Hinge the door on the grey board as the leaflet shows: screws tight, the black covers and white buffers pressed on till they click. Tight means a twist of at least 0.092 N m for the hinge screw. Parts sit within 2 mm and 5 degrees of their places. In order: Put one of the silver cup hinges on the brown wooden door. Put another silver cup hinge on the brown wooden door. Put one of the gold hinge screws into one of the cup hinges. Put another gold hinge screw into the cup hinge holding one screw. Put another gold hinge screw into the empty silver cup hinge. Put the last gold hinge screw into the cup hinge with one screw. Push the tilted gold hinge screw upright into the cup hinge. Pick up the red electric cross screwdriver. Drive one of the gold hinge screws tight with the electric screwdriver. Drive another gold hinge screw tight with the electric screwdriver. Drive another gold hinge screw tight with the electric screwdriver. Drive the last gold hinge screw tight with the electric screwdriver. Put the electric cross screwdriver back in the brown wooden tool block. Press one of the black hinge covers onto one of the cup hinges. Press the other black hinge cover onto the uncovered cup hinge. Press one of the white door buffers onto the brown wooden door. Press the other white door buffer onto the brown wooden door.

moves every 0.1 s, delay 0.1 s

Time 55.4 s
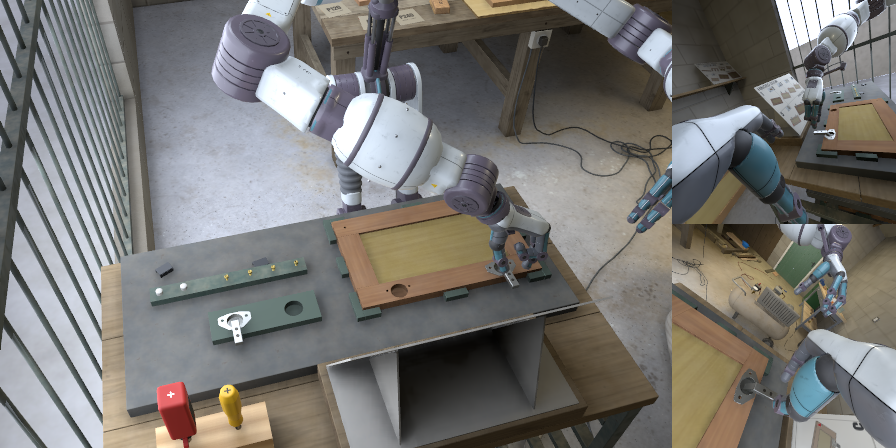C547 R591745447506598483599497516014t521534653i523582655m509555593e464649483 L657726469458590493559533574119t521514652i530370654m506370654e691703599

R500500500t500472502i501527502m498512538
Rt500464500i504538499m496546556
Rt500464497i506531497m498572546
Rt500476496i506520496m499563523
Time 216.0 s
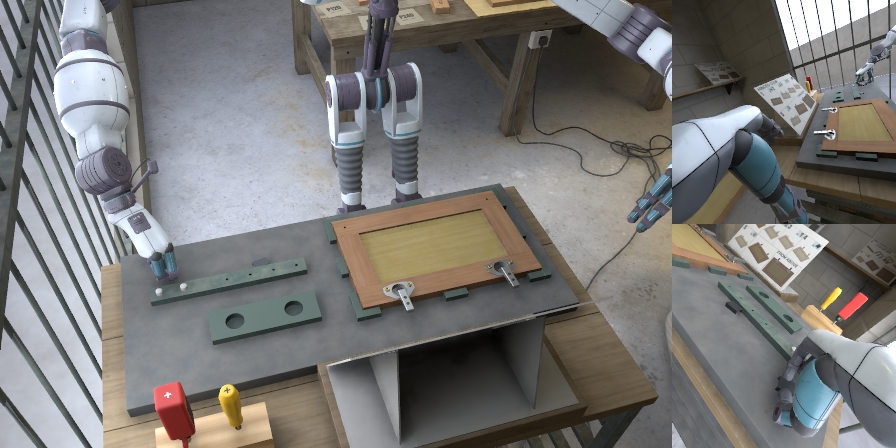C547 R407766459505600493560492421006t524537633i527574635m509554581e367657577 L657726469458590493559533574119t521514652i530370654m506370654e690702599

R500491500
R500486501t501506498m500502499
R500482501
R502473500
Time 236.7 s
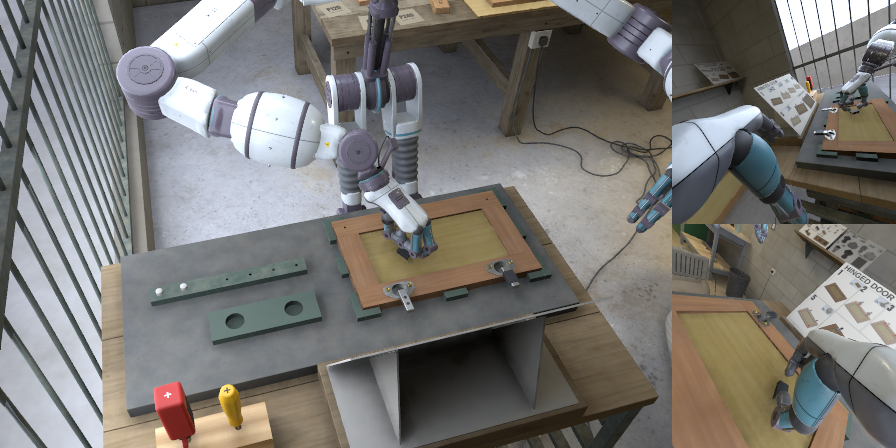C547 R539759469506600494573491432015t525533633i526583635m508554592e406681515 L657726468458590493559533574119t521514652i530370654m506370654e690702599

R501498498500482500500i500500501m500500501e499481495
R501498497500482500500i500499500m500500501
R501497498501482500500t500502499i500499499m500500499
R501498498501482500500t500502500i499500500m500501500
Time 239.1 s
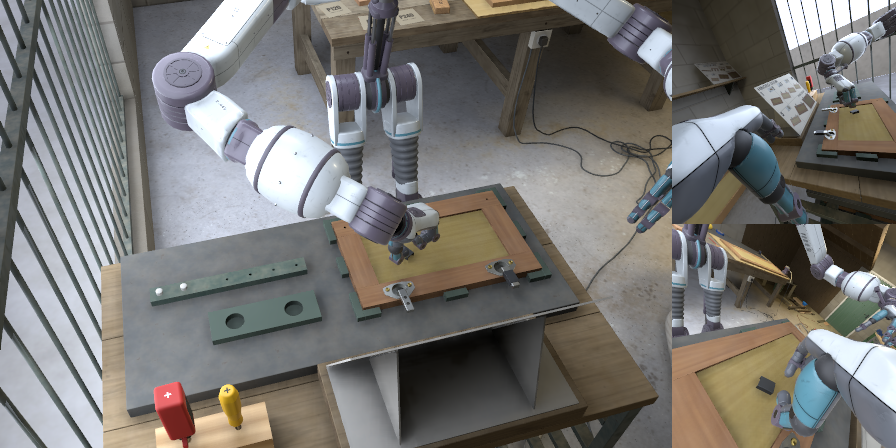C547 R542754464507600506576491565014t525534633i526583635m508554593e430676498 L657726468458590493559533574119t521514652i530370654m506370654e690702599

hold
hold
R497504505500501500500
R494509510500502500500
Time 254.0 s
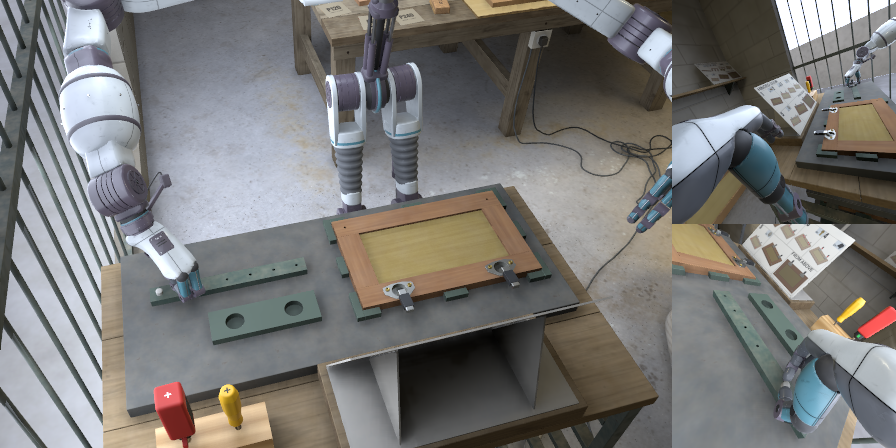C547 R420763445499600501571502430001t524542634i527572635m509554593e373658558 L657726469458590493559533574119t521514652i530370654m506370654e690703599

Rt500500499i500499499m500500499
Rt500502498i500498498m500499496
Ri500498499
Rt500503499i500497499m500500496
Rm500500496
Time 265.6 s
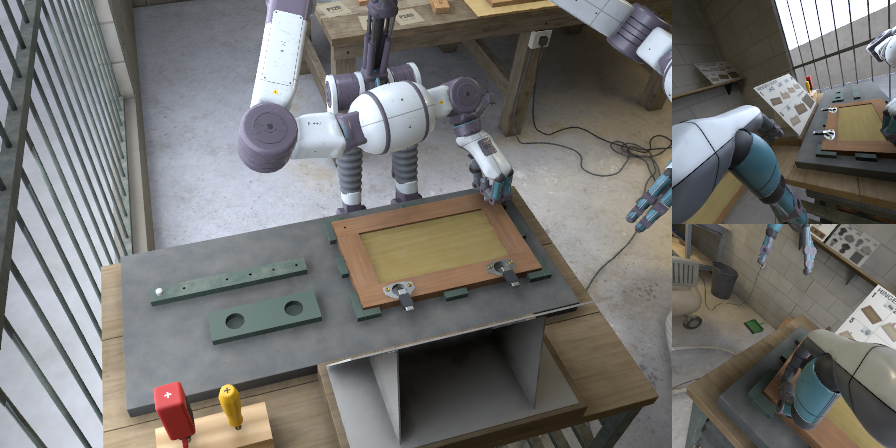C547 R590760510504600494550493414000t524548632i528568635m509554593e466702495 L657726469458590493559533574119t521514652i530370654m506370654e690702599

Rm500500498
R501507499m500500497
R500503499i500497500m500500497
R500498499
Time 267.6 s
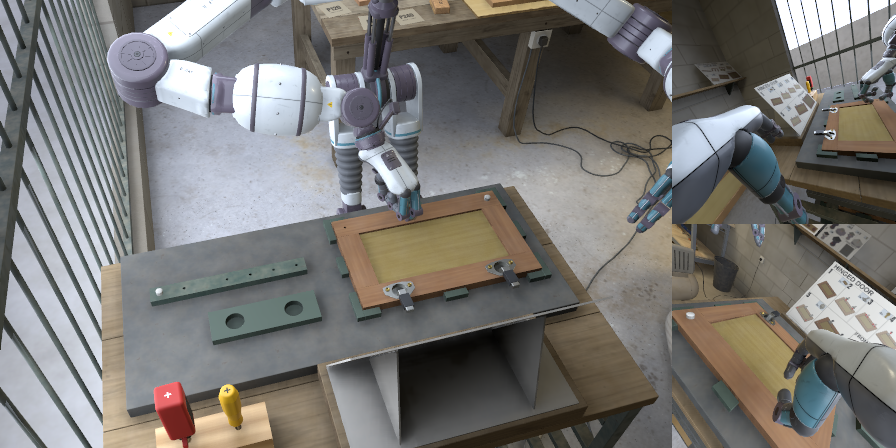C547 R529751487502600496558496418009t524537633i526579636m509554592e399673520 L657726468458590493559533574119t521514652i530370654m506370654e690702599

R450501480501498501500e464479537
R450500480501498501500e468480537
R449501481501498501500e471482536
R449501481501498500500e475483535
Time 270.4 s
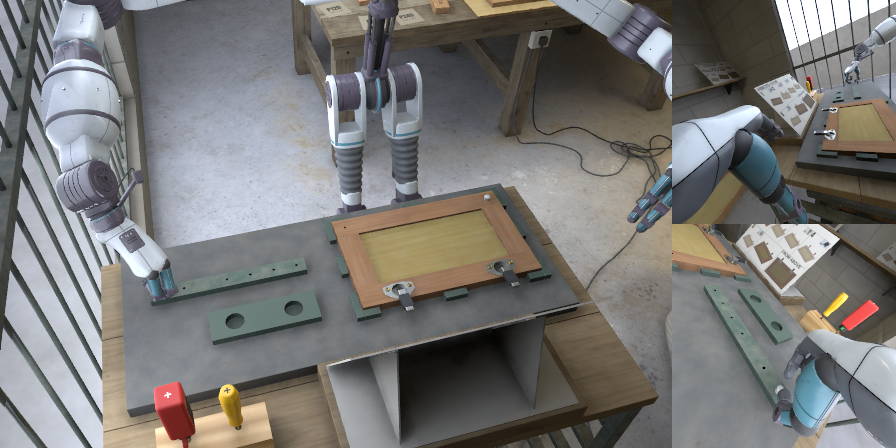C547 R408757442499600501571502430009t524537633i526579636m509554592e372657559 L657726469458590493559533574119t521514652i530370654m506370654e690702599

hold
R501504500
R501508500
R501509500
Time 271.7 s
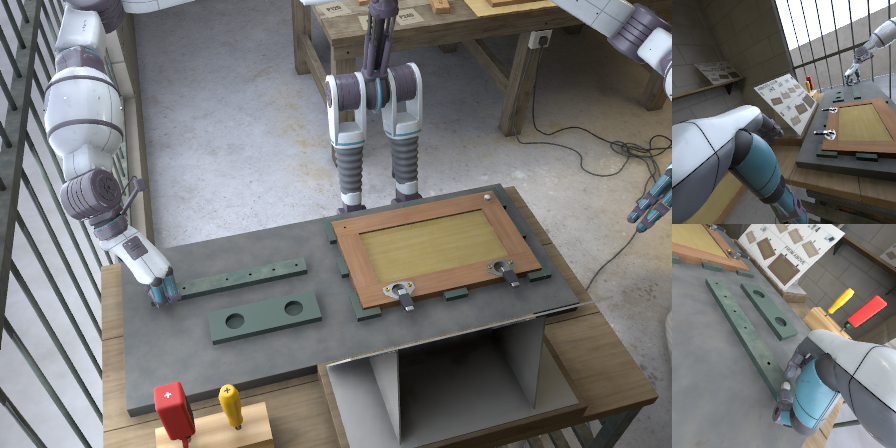C547 R408763442499600501571502430006t524539633i526577635m509554592e373658557 L657726469458590493559533574119t521514652i530370654m506370654e690702599

Ri501495500
Rt500497500i500495500
Ri500498500
Rt500501499i500499499
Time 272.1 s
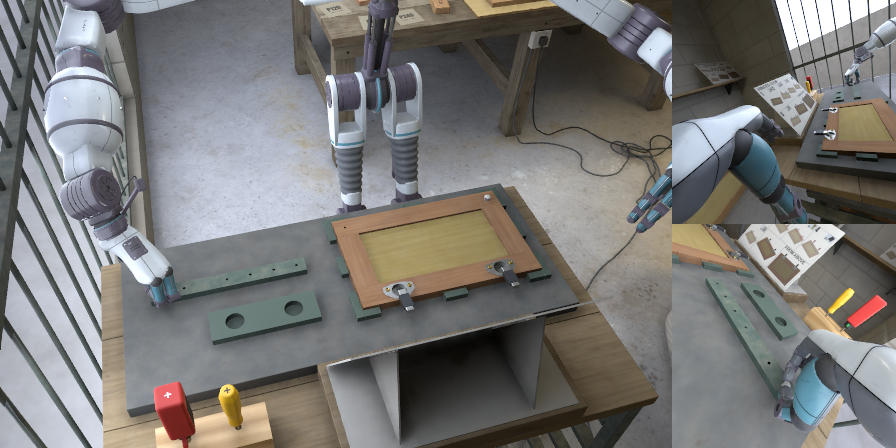C547 R408763442499600501571502430002t524541634i527572636m509554592e373658557 L657726469458590493559533574119t521514652i530370654m506370654e690702599

Rt500503498i500499498m500500496
Rt500503499i500500499
Rt500502500i500499500
Rt500502500m500500496
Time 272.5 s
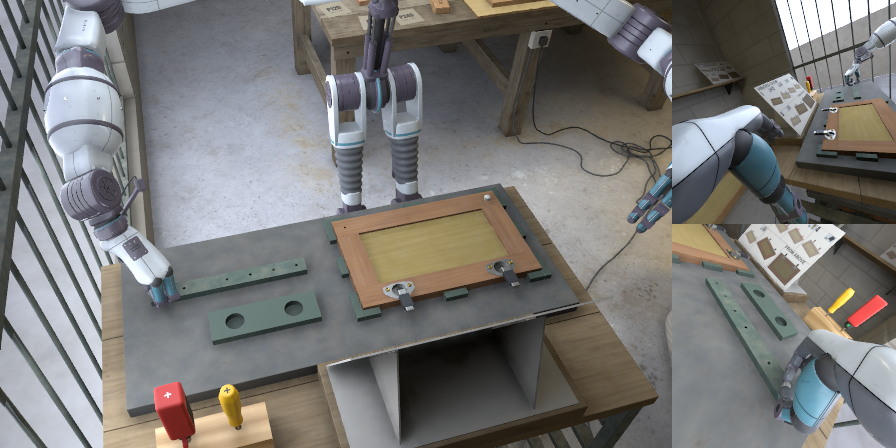C547 R408763442499600501571502430001t524542633i527572635m509555589e373658557 L657726468458590493559533574119t521514652i530370654m506370654e690702599

Ri500498500
hold
hold
R500498500t500502499
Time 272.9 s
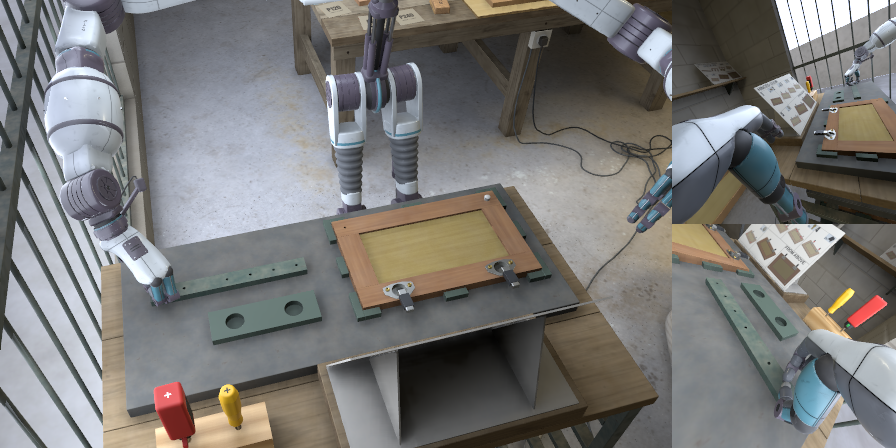C547 R408763442499600501571502430001t524542633i527572635m509555586e373658557 L657726468458590493559533574119t521514652i530370654m506370654e690702599

R500496500
R500495500
R500494500
R500493500
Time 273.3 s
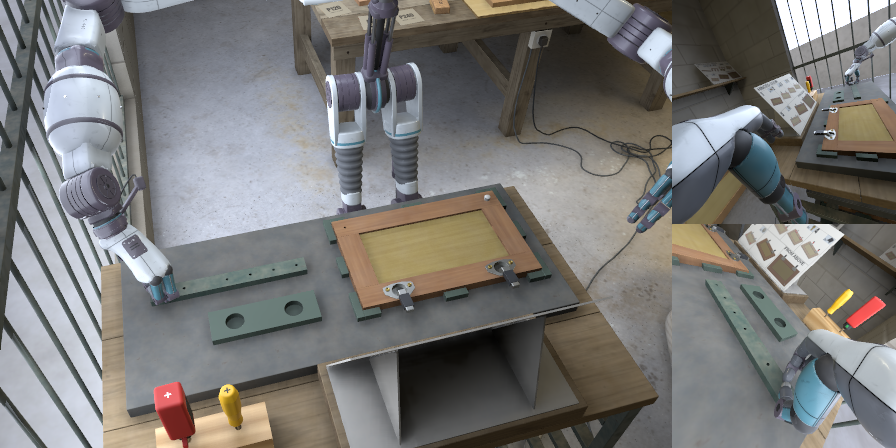C547 R408761442499600501571502430001t524542633i527572635m509555586e373657558 L657726468458590493559533574119t521514652i530370654m506370654e690702599

R500490500
R500486500
R506482503
R517480508
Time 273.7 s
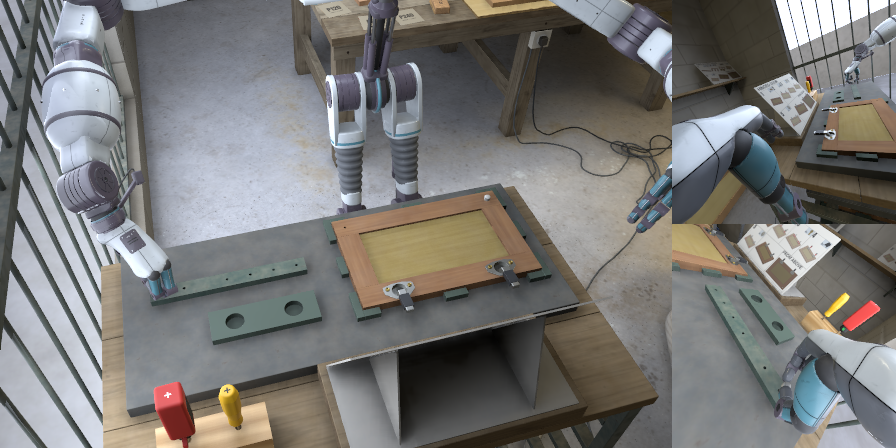C547 R409756442499600501571502430001t524542633i527572635m509555586e372656560 L657726468458590493559533574119t521514652i530370654m506370654e690702599

R530483514
R540492519
R546499523
R548500523500499499500i501497499m500500499
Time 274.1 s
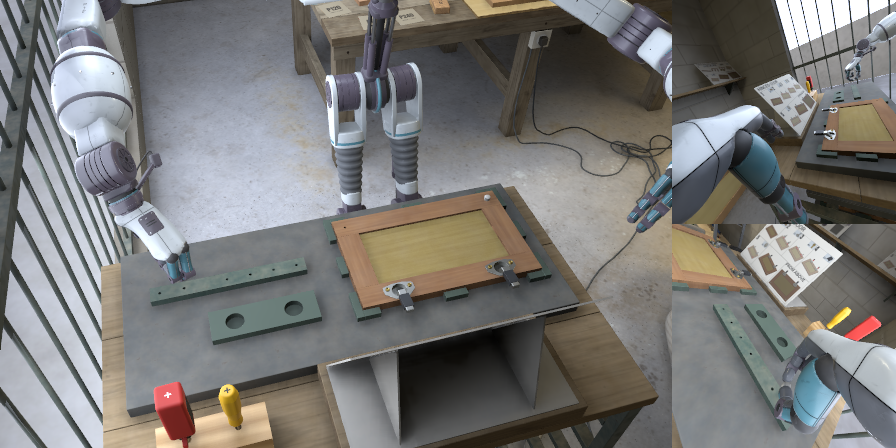C547 R423751449498600501571502430001t524542633i527572635m509555586e370654564 L657726469458590493559533574119t521514652i530370654m506370654e690702599

R547500523t501503499m500500498
R547501523i501496498
R548500523m500500497
R548500523500499500500t500504499
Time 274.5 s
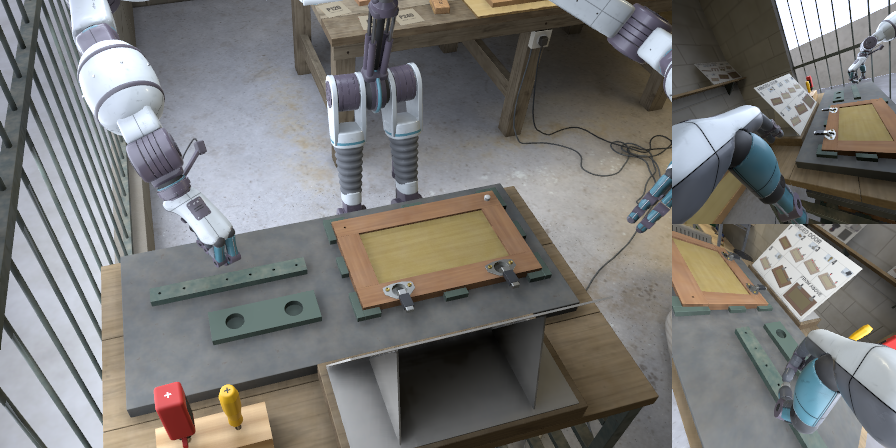C547 R444751459499600501572502430000t524542633i527571635m509555584e370654565 L657726469458590493559533574119t521514652i530370654m506370654e690702599

R548500523m500501498
R548500522
R548500522500499499500
R548500523
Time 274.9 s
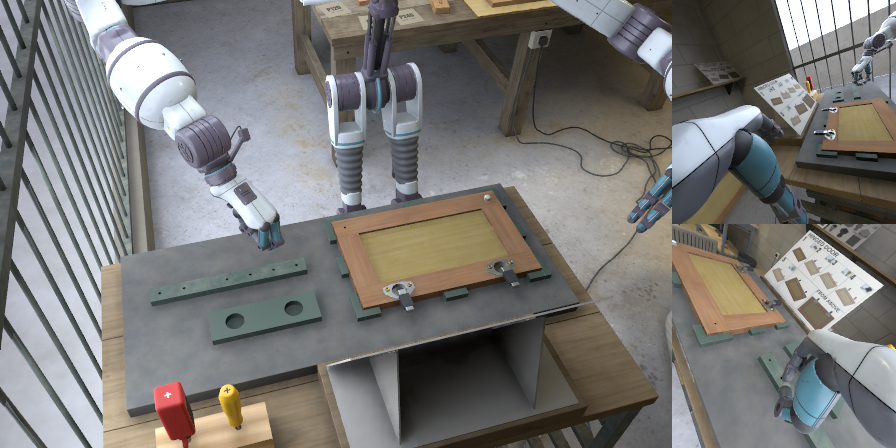C547 R465750469499600501572502431000t524543633i527571635m509555581e372656560 L657726469458590493559533574119t521514652i530370654m506370654e690702599

R547500523
R547500523e509509480
R547500523499499499500e512509477
R548499522e513511475
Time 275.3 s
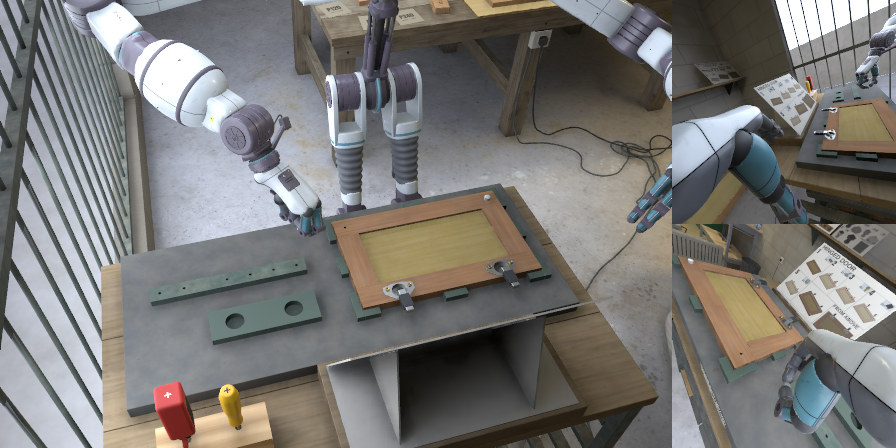C547 R486750479499600501573501431000t524543633i527571635m509555581e375660552 L657726469458590493559533574119t521514652i530370654m506370654e690702599

R543504521e514514475
R535510517e514514477
R523514512
R510514505
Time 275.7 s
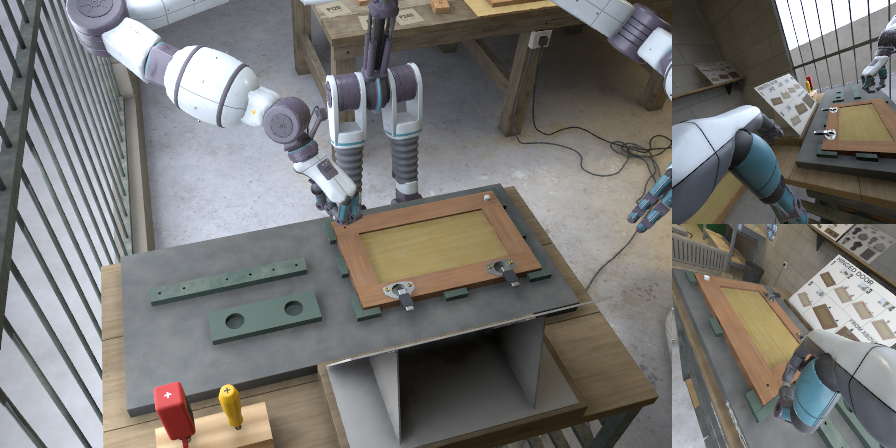C547 R503753487499600500573501432000t524543633i527571635m509555581e381666542 L657726468458590493559533574119t521514652i530370654m506370654e690702599

R502511501
hold
R500501500
hold
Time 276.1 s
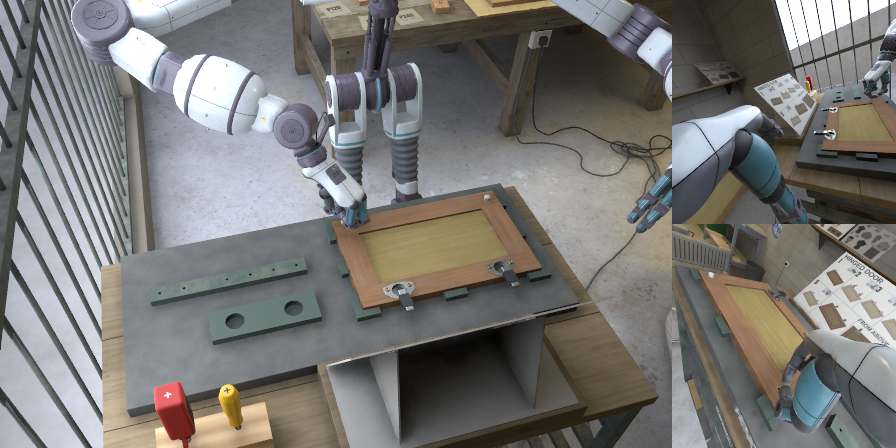C547 R505757488500600500573500432000t524543633i527571635m509555581e382667541 L657726468458590493559533574119t521514652i530370654m506370654e690702599

hold
R500501501497500497500
R500503501495500493500
R499504501494500492500
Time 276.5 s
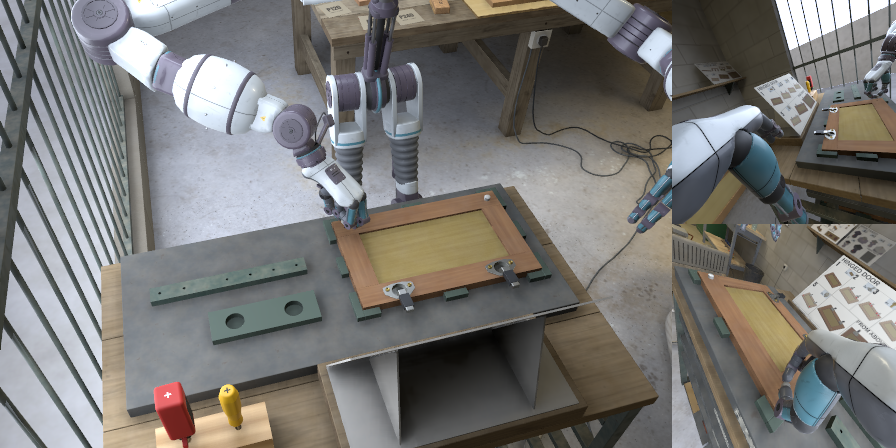C547 R505758488504600497573494432000t524543633i527571635m509555581e380667544 L657726468458590493559533574119t521514652i530370654m506370654e690702599

R499504500494500492500
R500504501
R500503500
R500502499
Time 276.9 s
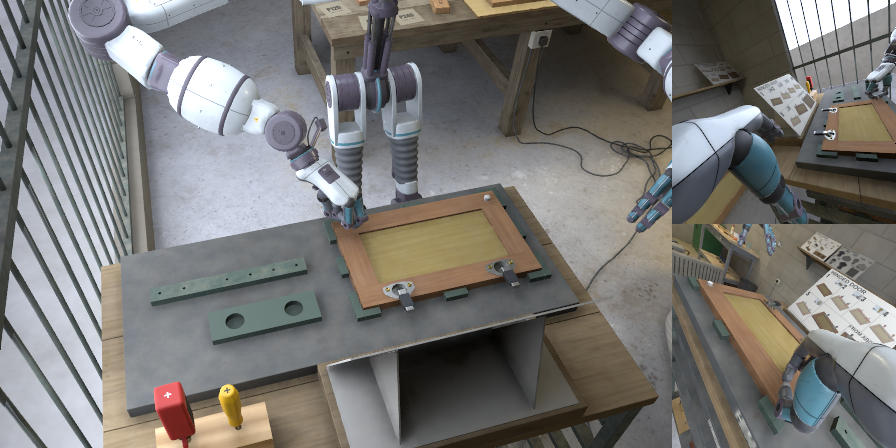C547 R505759488511599491573486433000t524543633i527571635m509555581e379667547 L657726469458590493559533574119t521514652i530370654m506370654e690702599

R500502500
R499501501
R499501501
R500502500503500503500
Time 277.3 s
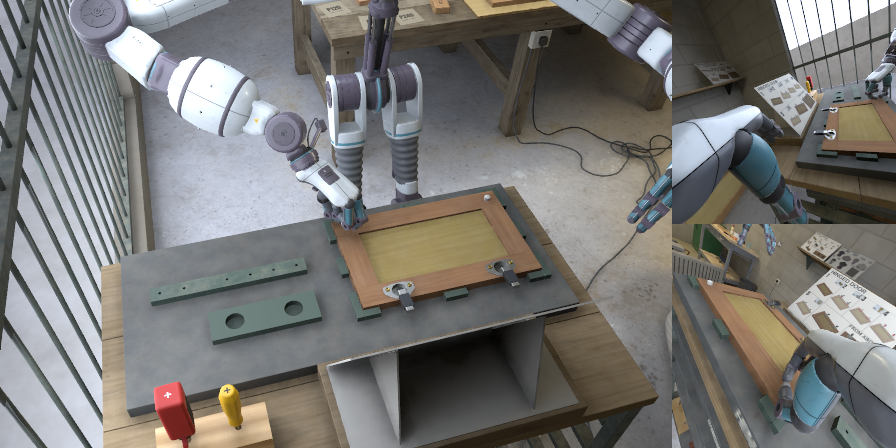C547 R505760488511599491573486433000t524543633i527571635m509555581e379668547 L657726469458590493559533574119t521514652i530370654m506370654e690702599

R501502499506500506500
R501501499504500505500
hold
R500499500500500501500
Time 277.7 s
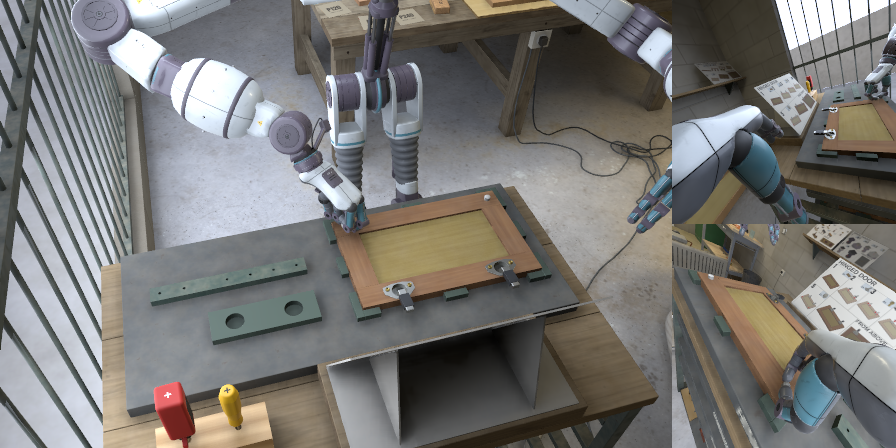C547 R505760488505600497573494432000t524543633i527572635m509555581e380668544 L657727468458590493559533574119t521514652i530370654m506370654e690702599

hold
hold
R501501499503500502500
R501501499505500505500
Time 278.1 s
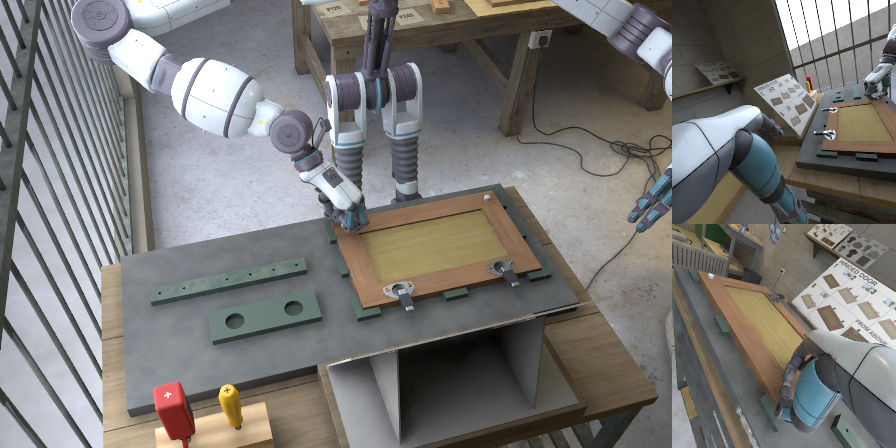C547 R505760488504600498573496432000t524543633i527572635m509555581e381668543 L657726469458590493559533574119t521514652i530370654m506370654e690702599

R501501500504500505500
R501501500503500503500t501502499i500497498
Rt500501500i500499500
Rt500499500i500501500
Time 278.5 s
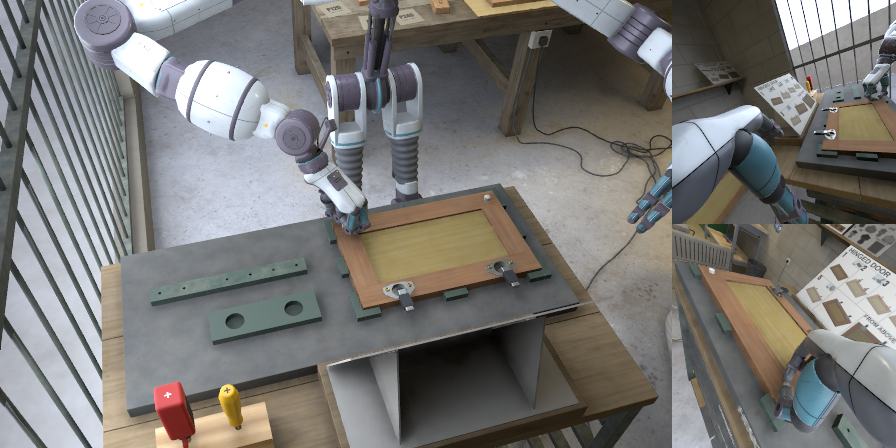C547 R505761488499600503573503432001t524543633i527572635m509555581e383669540 L657726468458590493559533574119t521514652i530370654m506370654e690702599

hold
Rt500499500i500501500
Rt500499500i500501500
Rt500497500i500503500
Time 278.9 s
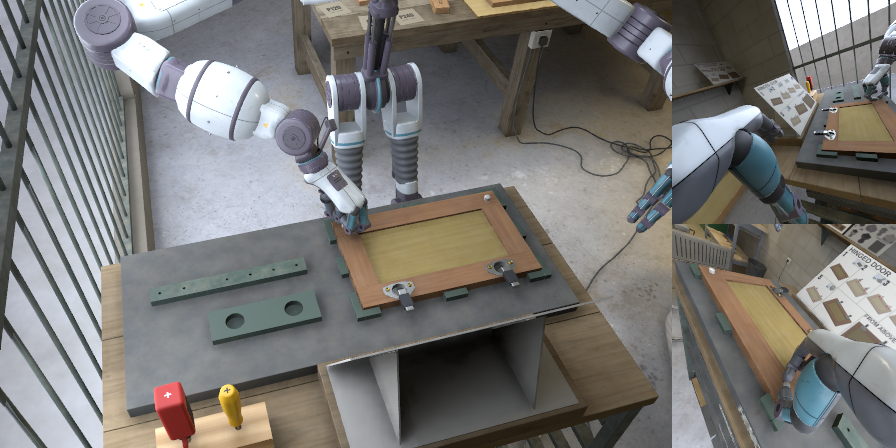C547 R505761488499600503573503432002t524541634i527573636m509555581e383669540 L657726468458590493559533574119t521514652i530370654m506370654e690702599

Rt500496500i500504500
Rt500498500m500499504
Ri499502500m500499507
Rm500499509
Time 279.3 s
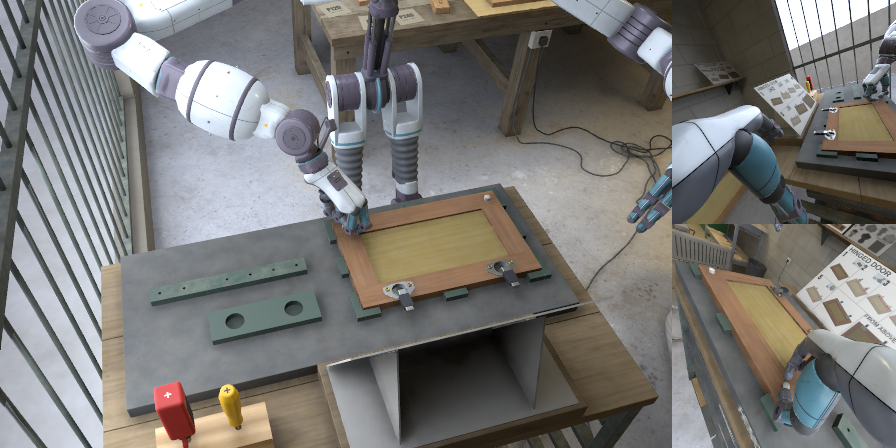C547 R505761488499600503573503432007t524539634i527577636m509554585e383669540 L657726469458590493559533574119t521514652i530370654m506370654e690702599

Rm500500507
hold
Rm500500502
hold
R500499500499500500500m500500501
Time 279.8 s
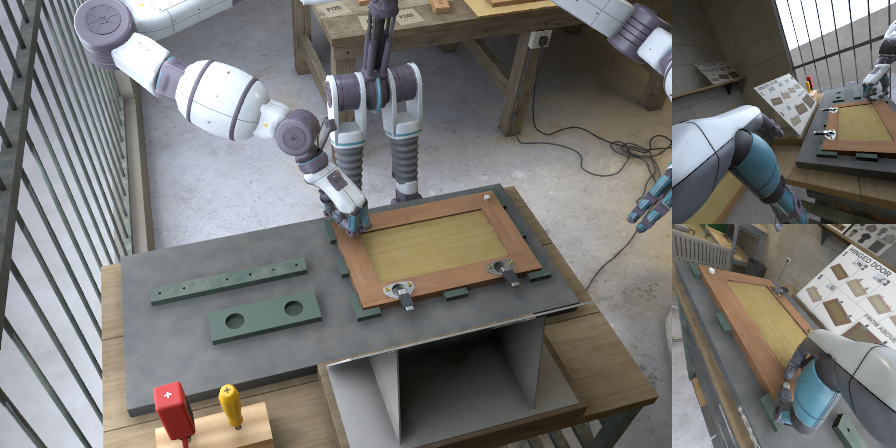C547 R505761488499600503573503432007t524539634i526577636m509554592e383669540 L657726469458590493559533574119t521514652i530370654m506370654e690702599

R500496498496500497500
R500493498493500494500t500502500i500498500
R500493499494500495500t500505500i501495500
R500496501i501495500
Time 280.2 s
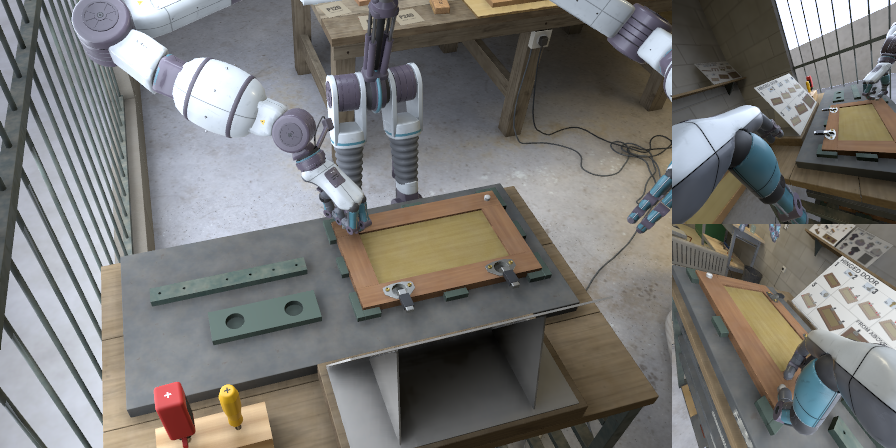C547 R505758487505600496573494432004t524540634i526576636m509554593e381668543 L657726469458590493559533573119t521514652i530370654m506370654e690702599

R500499500t500504500i501495500
Rt500503500i500495500
R500502499t500503500i500495500
R500504500t500503500i500495500
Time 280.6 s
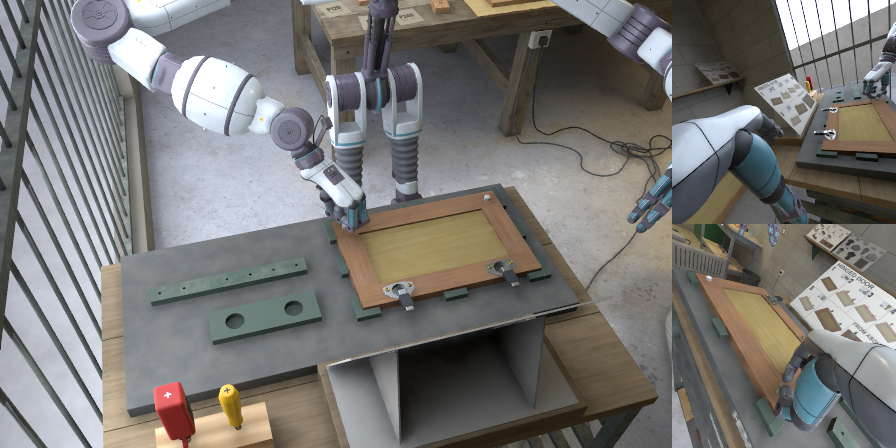C547 R505758487505600495573493432000t524545634i527569636m509554593e381668543 L657726468458590493559533574119t521514652i530370654m506370654e690702599

R500505501t500504500i501496500
R500505500t500504500
R500507500t500504500i500499500
R500509500t500504500
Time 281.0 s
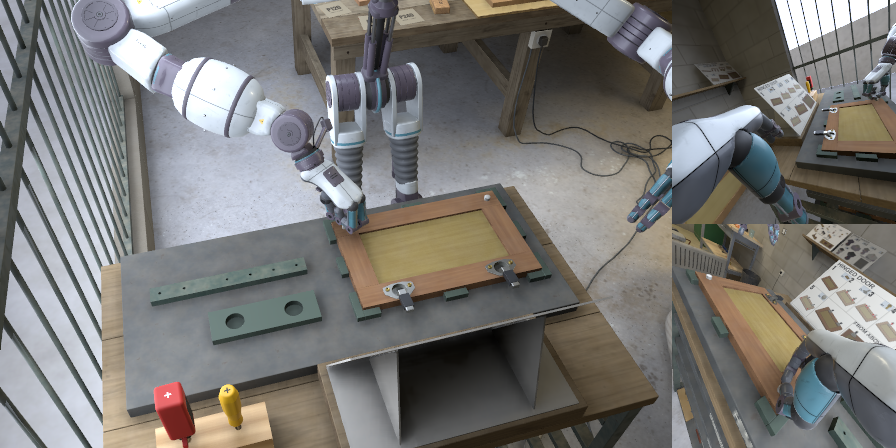C547 R505759487505600495573493432000t524548633i528567636m509554593e381668543 L657726469458590493559533573119t521514652i530370654m506370654e690702599

R500511500t501502499i501496498m500500499
R500512499m500500498
Rm500500497
Ri500496499m500500497
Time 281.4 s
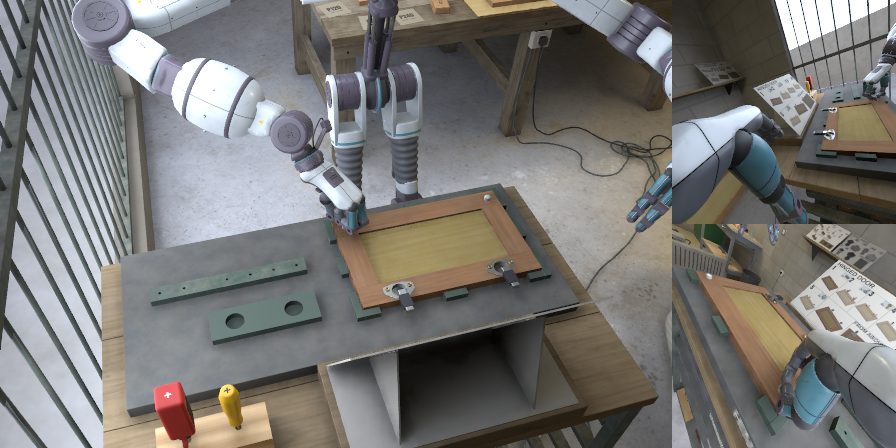C547 R505760487505600495573493432000t524547631i528567634m509554590e381669543 L657726469458590493559533574119t521514652i530370654m506370654e690702599

hold
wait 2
R500507500
R500504500
R500499500
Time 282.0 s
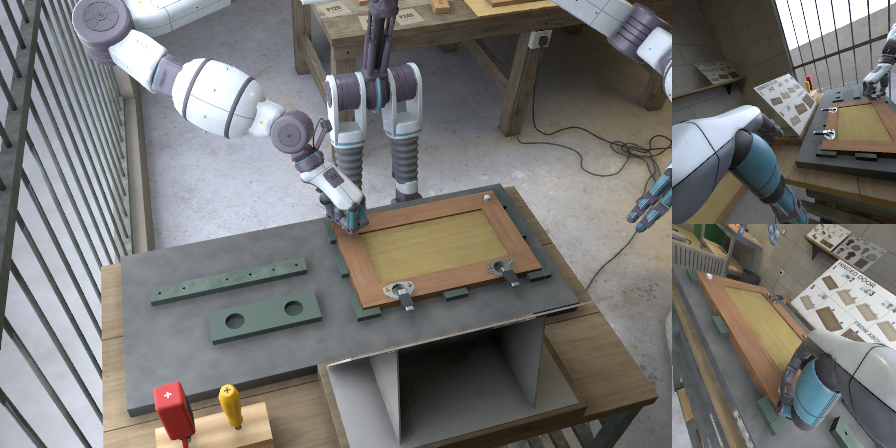C547 R505760487505600495573493432000t524547632i528566635m509554589e381669543 L657726469458590493559533574119t521514652i530370654m506370654e690702599

R500495500
R500490501t500496501i499503500m500500501
R500484501t500488501i498515501m500500502
R498477499t500484499i498517500m500500503
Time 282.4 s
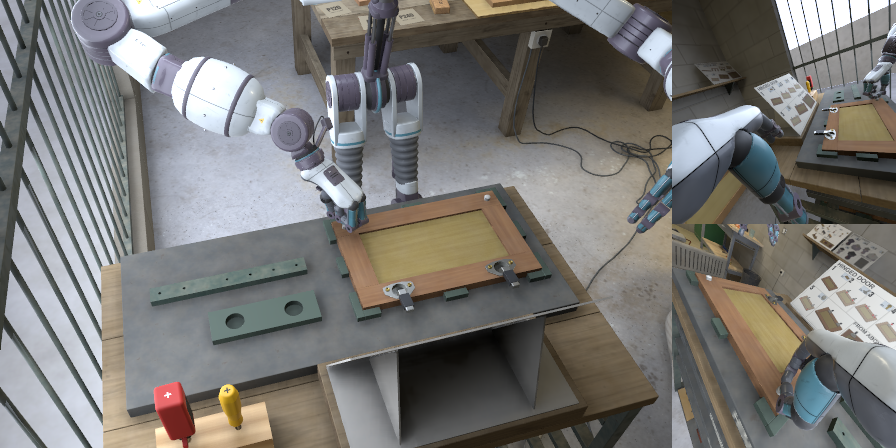C547 R506757487505600495573493432000t524547633i528567635m509554589e380667544 L657726468458590493559533573119t521514652i530370654m506370654e690702599

R496470498t500484500i498519500
R491464496t500489501m500500502
R486462492t500494501
R484467492
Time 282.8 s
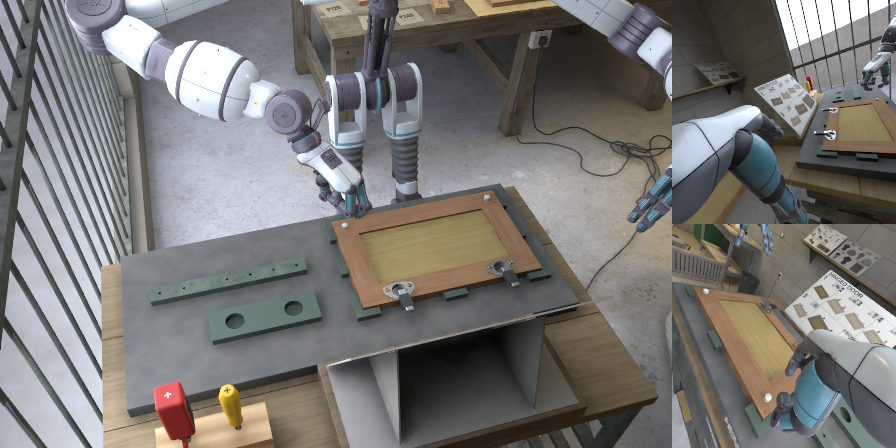C547 R502740485505600495573493432022t524529633i525588635m509554592e377661549 L657726468458590493559533573119t521514652i530370654m506370654e690702599

R485474492
R489482494
R493488495
hold
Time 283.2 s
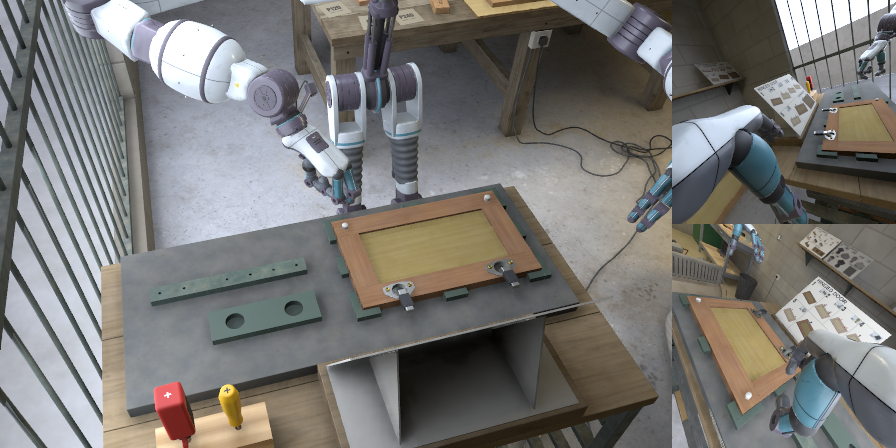C547 R497732482505600495573493432023t524528633i525588635m509554593e374657554 L657726469458590493559533573119t521514652i530370654m506370654e690702599

R499499499
hold
hold
hold
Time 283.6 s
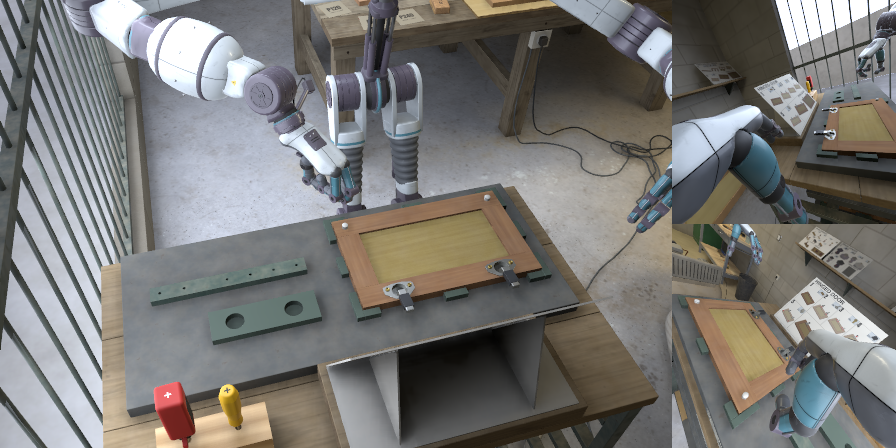C547 R497731482505600495573493432023t524528633i525588635m509554593e374657554 L657726468458590493559533574119t521514652i530370654m506370654e690702599

hold
hold
hold
hold
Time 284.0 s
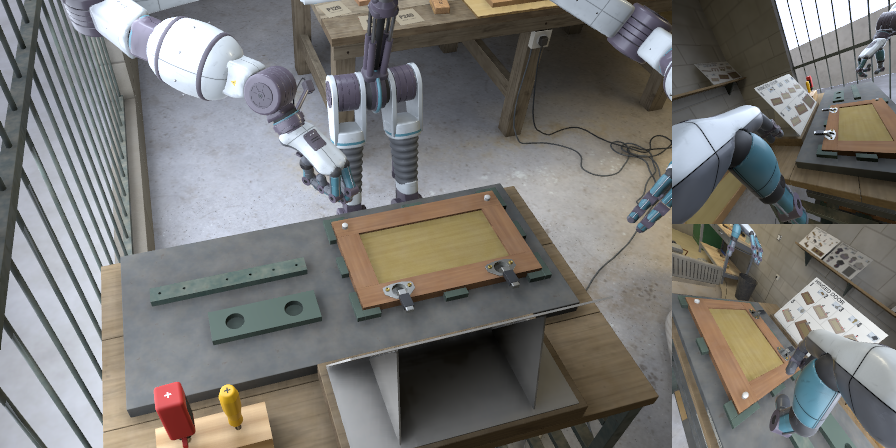C547 R496731482505600495573493432023t524528633i525588635m509554593e374657554 L657726468458590493559533574119t521514652i530370654m506370654e690702599

hold
hold
hold
hold
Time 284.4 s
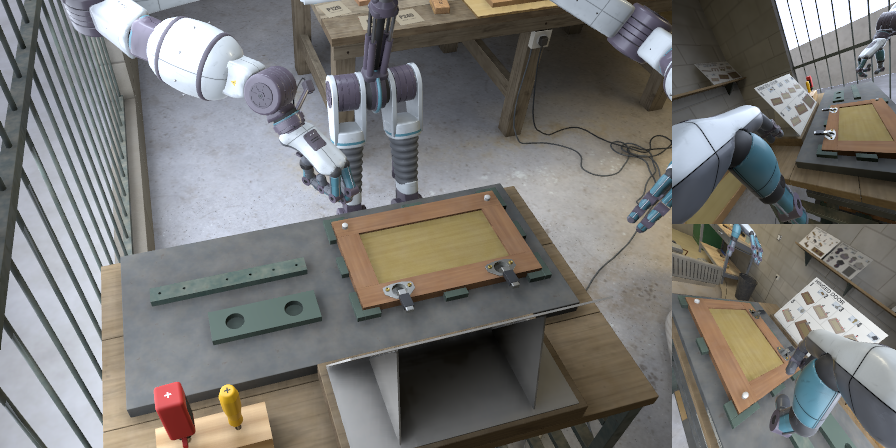C547 R496731482505600495573493432023t524528633i525588635m509554593e374657554 L657726468458590493559533574119t521514652i530370654m506370654e690702599

done
